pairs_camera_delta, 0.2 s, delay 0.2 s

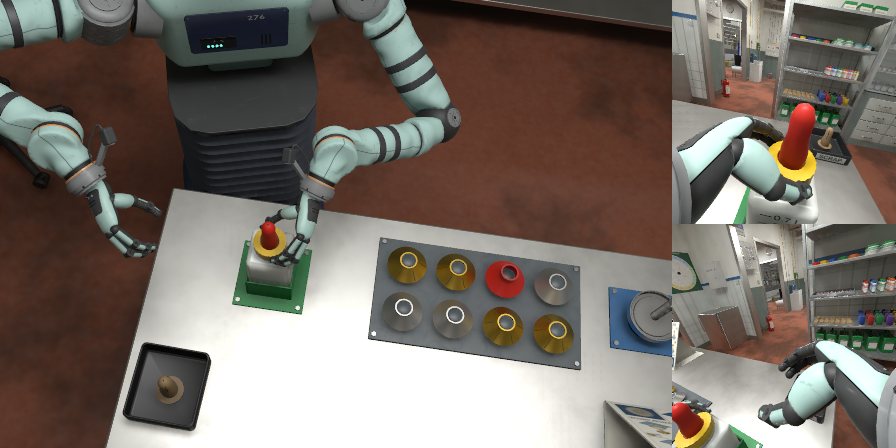R -298 9 1188, 77 31 56, -5 90 -43, 48, tips 12 9 104, 18 69 105, 3 70 105. L -118 34 1324, -80 47 38, -32 -86 39, 54, tips 13 -6 105, 18 -73 105, 4 -73 105. Camera 2186, 5 -43 -90

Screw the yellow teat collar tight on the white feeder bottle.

R: position x=+0 y=+0 z=+0 grip=+1 thumb thumb_x=+0 thumb_y=+0 thumb_z=+0 index index_x=+0 index_y=+0 index_z=+0 middle middle_x=+0 middle_y=+0 middle_z=+0 | L: position x=+1 y=+2 z=+0 rotation rx=-1.5 ry=+14.7 rz=+31.3 grip=-15 thumb thumb_x=+0 thumb_y=-14 thumb_z=+0 index index_x=+0 index_y=+9 index_z=-1 middle middle_x=+0 middle_y=+7 middle_z=+0
